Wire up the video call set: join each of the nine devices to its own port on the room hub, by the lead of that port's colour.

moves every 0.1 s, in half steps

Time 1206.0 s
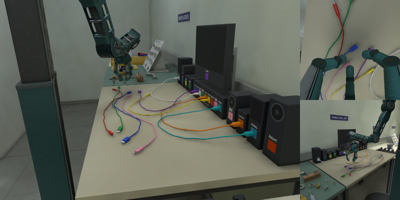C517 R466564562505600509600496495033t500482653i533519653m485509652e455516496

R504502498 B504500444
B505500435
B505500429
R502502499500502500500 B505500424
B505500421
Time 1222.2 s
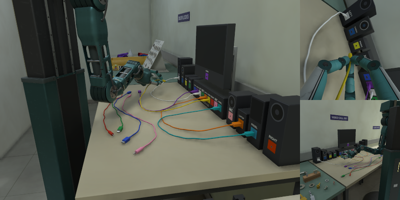C517 R514569561579531553561450439001t500490653i509505654m494504652e454556460

hold
hold
Re501504502
hold
hold
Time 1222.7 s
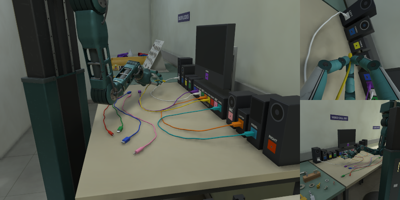C517 R514569561579531553561450439001t500490653i509505654m494504652e454558460

hold
hold
R509502509501506497500
R520502517502512495500
R529498526504520494500
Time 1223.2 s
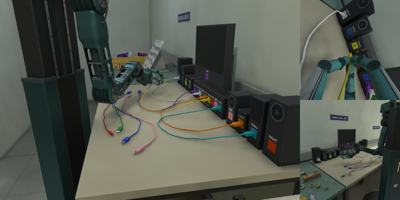C517 R517569563582528549556449435001t500490653i509505654m494504652e455558462

R537498533504524491500
R545496540507530487500
R550500542509532487500
R550504542508532489500
R548512538506528490500
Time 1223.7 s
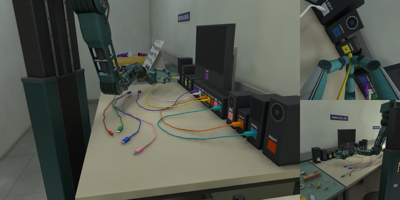C517 R528568571594518528533450420001t500490653i509505654m494504652e459554479

R539520529505520493500
R533528517503512496500
R530534507
R526536503
R523528502
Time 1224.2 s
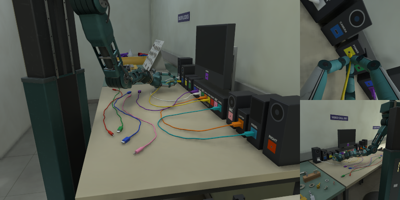C517 R538575576597514518523450416001t500490653i509505654m494504652e463549489

R519520502
R510512502
R503506501
hold
hold
hold
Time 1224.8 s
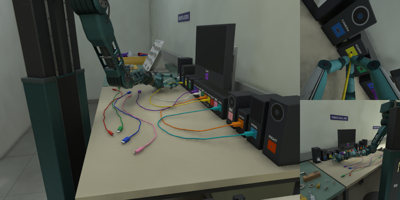C517 R540577576597514519523450416001t500490653i509505654m494504652e465548490

R505502497
R510500497
R513500498
R512500501
R507504501
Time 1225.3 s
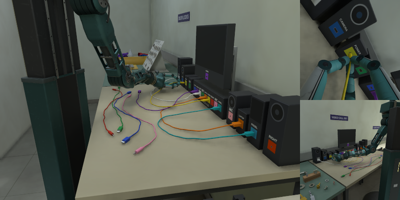C517 R542576576597514519523450416001t500490653i509505654m494504652e466548490

R504504500
hold
R504502498
R504502500
R507502501
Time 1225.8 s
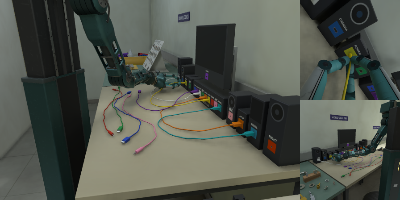C517 R543576576597514519523450416001t500490653i509505654m494504652e466547490

hold
hold
hold
R505504502t500502499i497498498m502499499
R508506503t500504498i496498496m502499498
R510508502t500505497m503498497
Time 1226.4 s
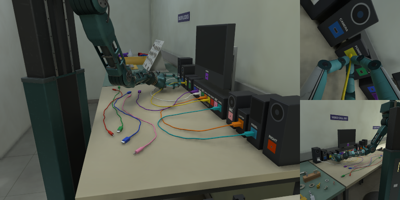C517 R544577576597514519523450416002t500490653i509505653m493504652e467547491

R513508503t500507497i494497496m504498497
R514506502t500508496i492496495m505497497
R514504502t500509496i490494495m506497497
R515504499500502500500
R518504500
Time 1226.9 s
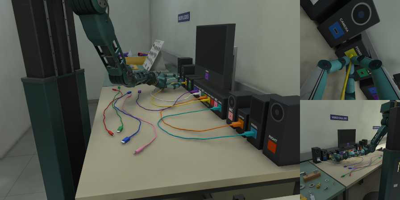C517 R545577577597514519523450416001t500491653i509505652m494504651e468546492

R520506499
R521506501t500502499i496498500m501499501
Ri495497501m502499502
Rt500504499i493496499m503498501
R521504501t500507498i492495498m504497500
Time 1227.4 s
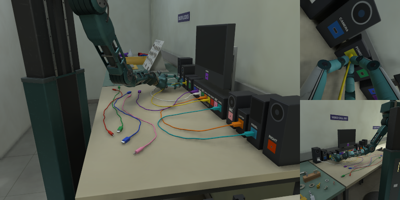C517 R546577577597514518523450416003t500489654i508505654m493504653e468546493

Rt500509497i491495497m506496497
Rt500512495i492495496m508495494
hold
hold
R519504502t500504496i494496497m504497496
Rt500506495m506496495
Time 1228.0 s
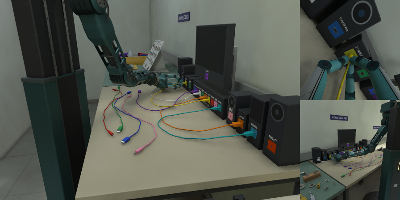C517 R546577577597514518523450416002t500488654i506504653m492505652e468546493

Rt500509493m508495494
Rt500512492m511494493
Rt500515493m513493493
R514504502t500518493m512493494
R510504502
R504504500
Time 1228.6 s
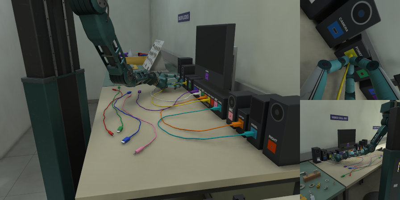C517 R546577577597514518523450416001t500490654i506504653m492505652e468546493

R502504499t500504498m505497498
R497504499t500506497m507496497
Rt500508495m509495495
Rt500512493m511493493
R499504498t500514492i495497498m513492492
Rt500517491m515492490
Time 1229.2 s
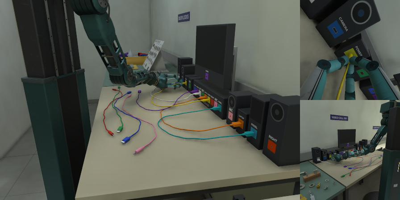C517 R546577576597514518522450416001t500489653i506504653m492504653e468546492

hold
Rt500500499i503502499m498501500
Rt500493499i509505498m492505500
Rt500487499i516509498m486508500
Rt500487499i513508499m488507500
Rt500494500i506504501m494503500
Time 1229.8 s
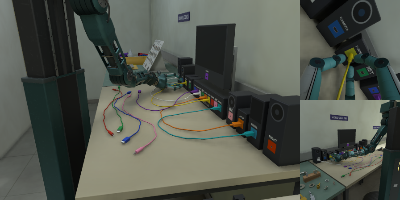C517 R545578576597514518523450416023t500480652i517510651m483510652e468546492

Rt500500501i501500501
Rt500502500
hold
Rm501499500
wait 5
R499502503
hold
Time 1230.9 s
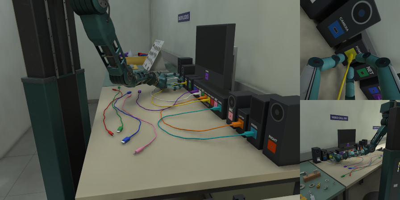C517 R545578576597514518523450416028t500478652i520511652m481511652e468546492

hold
hold
R495490498t500504500i496498500m504498500
R490476498
R480460496t500504500i496498500
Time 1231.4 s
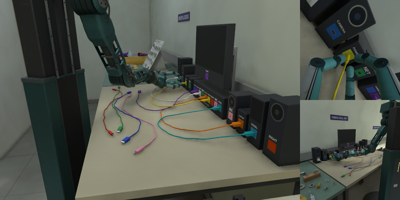C517 R544574576597514518523450416021t500481652i517510652m484509652e467547491

R470454495499500503500t500502499i496498498m504498498
R456466489492494511500t500509496i488493494m512493494
R447482484484490517500t500502500i497498499m503498499
R444496479480484522500t500507498i491495496m508495496
R446500478480482526500t500496503i506503504m494504504
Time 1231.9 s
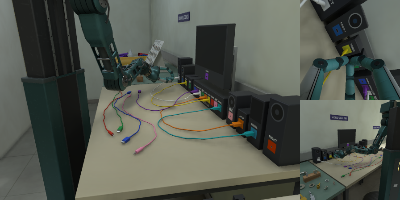C517 R533568573594527523534446423005t500487650i509505649m491505649e462551485

R445502476480482526500
R447502475480482526500t500495502
R447502475478482527500
R449502474478482527500
R449502474480482526500
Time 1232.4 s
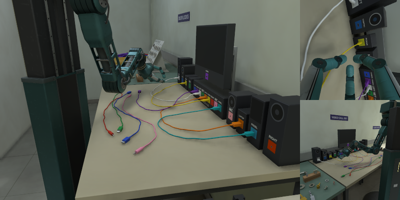C517 R516569566577555531562445444017t500483652i515508653m485508653e461552481

R452502472480482526500
R458502474480484523500
R462500479481486521500
R469500482486490516500
R478500487489492514500
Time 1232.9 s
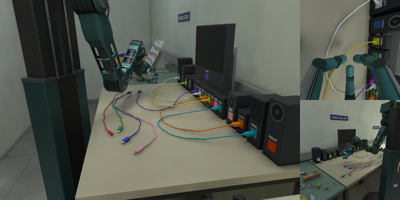C517 R505569561562572532578450462017t500483652i515508653m485508653e462552483

R487502493
R496502497
hold
R500502500500500500500
hold
R500504500
Re499494498
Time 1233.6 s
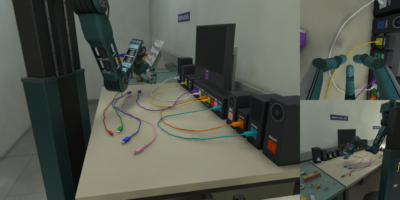C517 R504569560559574531580452464017t500483652i515508653m485508653e463552483

Re497488495
Re496482493
R500504500e495478491
Re496474488
Re495472487
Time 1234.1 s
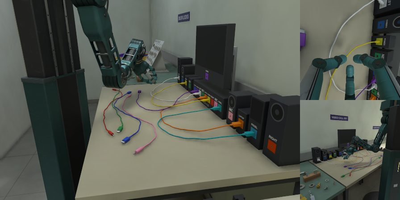C517 R504569560559574531580452464017t500483652i515508653m485508653e462547481

Re495468487
Re495464487
Re495462487
Re495462487
Re496462488
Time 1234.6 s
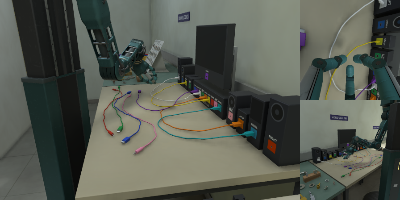C517 R504569560559574531580451464017t500483652i515508653m485508653e461538477

Re495460491
Re495460491
Re496460493
Re497460495
Re498460496
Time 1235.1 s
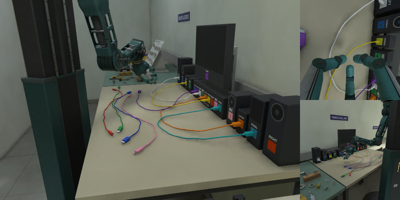C517 R504569560559574531580451464017t500483652i515508653m485508653e460527475

Re498464496
Re499470498
R499500498e499476498
Re500482500
hold
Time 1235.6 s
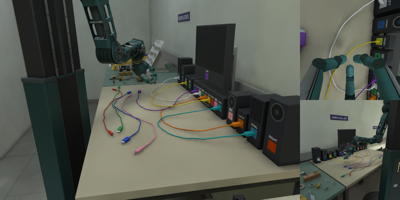C517 R504569560559574531580451464017t500483652i515508653m485508653e459520475

Re501492502
hold
hold
R500502500
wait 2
R491502496496498504500
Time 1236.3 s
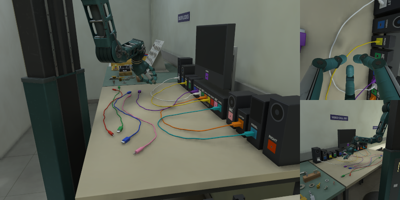C517 R504569560559574531580452464017t500483652i515508653m485508653e459519474

R480504492491494509500
R470506490489490514500
R464508487487486518500
R457510481482484522500
R452510480479482524500
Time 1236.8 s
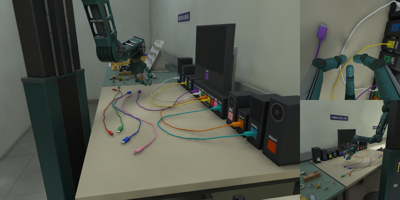C517 R496571557546585527589460477017t500483652i515508653m485508653e460518476

R448514477477482525500
R446516478478482527500
R445518476478480527500
R445518476480480526500
R447520475480482526500
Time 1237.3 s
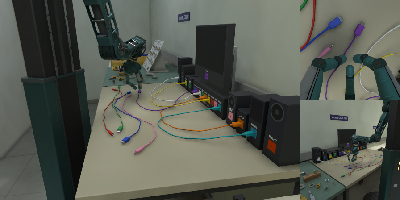C517 R481575550521597515598479500017t500483652i515508653m485508653e462517480

R450520476479482524500
R456520480481484521500
R462518483485488519500
R471514488489490514500
R478510488492492511500
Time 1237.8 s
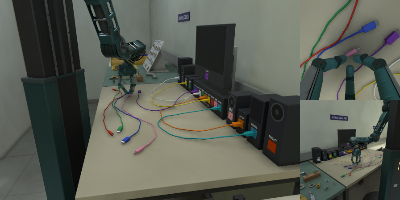C517 R470579545502600502599497515017t500483652i515508653m485508653e463515485

R488506495
hold
R500502500
hold
Ri506503499
hold
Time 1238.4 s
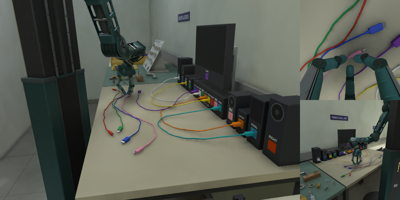C517 R468580544500600500599500516019t500483652i517510652m485508653e463514485

Ri506503499
Ri508504500
Ri508505501
Ri509505501
Ri509505501
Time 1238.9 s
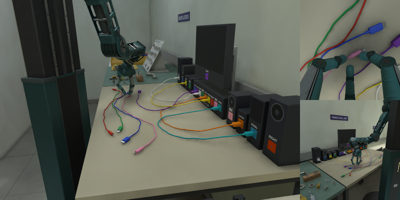C517 R468580544500600500599500516028t500483652i528516652m485508653e463514485

Ri509505500
Ri507504500
hold
hold
hold
R501514502500502500500
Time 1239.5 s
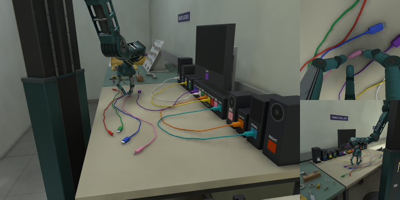C517 R468580544500600500599500516034t500483652i536521653m485508653e463514485

R502522504500504500500
R502522504500504500500
R501516502
R500512500
R500510500
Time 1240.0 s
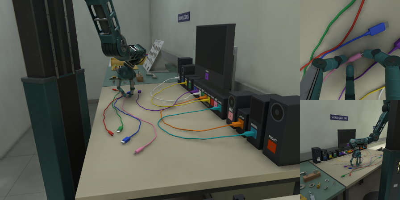C517 R468584544500600500599500514034t500483652i537521653m485508653e463514486

R500508500
R500506500
Ri501500500
hold
hold
Rt500507500m506497500
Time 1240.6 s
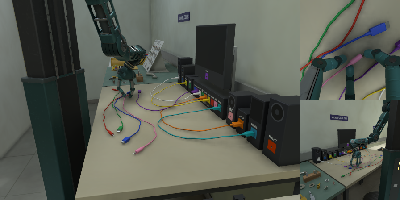C517 R468585544500600500599500514034t500483652i537521653m485508653e463514486

hold
Rm506496500
Ri499500500
hold
Rm503498499
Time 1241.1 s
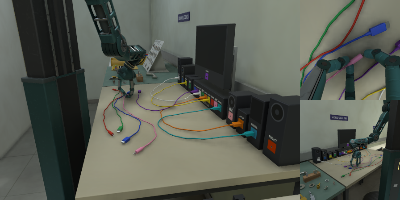C517 R468585544500600500599500514025t500489653i537521652m492505653e463514486

Rm503498498
Ri498499500m501499499
hold
hold
R499502498507500496500
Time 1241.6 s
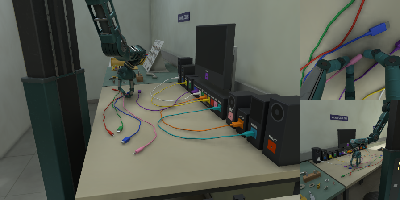C517 R468585545500600501599500514024t500490653i536521653m493504652e463514486

R499502498515500495500i499499499
R497500495524500490500i500500499
R499500494529500487500i501501500
R496502493531500486500
R497502495532500488500
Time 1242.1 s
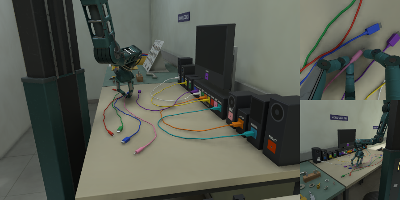C517 R468584544510597524598487512024t500490653i536521652m493504652e458519473

R498502496534500487500
R500504496534500487500
R497504495533500486500
R497504495531500486500
R497504495532500488500
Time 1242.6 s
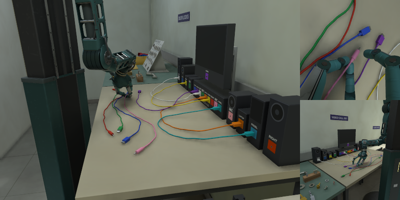C517 R468584544520584551596473507024t500490652i537521652m493504652e452522455

R500506496534500487500
R500506496533500486500
R497506495531500486500
R497506495532500488500
R498506496532500488500
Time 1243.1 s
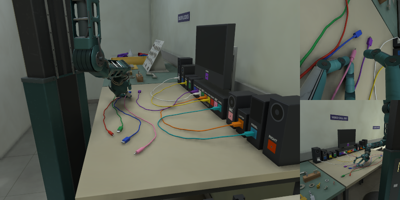C517 R468584543528565571593463498024t500490652i537521652m493504652e447522442

R500504496528500488500
R500504496524500490500
hold
R500504500505500497500
hold
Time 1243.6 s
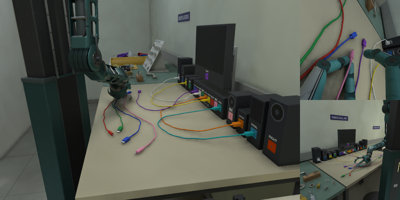C517 R468584543532549581590457491024t500490652i537521652m493504652e445521438

R500502500
hold
hold
hold
R500502500500490500500
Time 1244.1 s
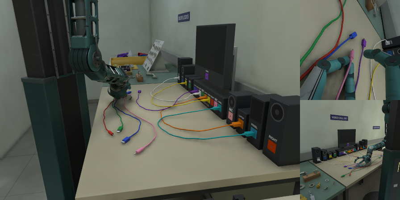C517 R468584543531550581590457492024t500490652i537521652m493504652e445521438

R503502501500482500500
R503502501500486500500
hold
hold
hold
Rt500502500i494497502m502499499
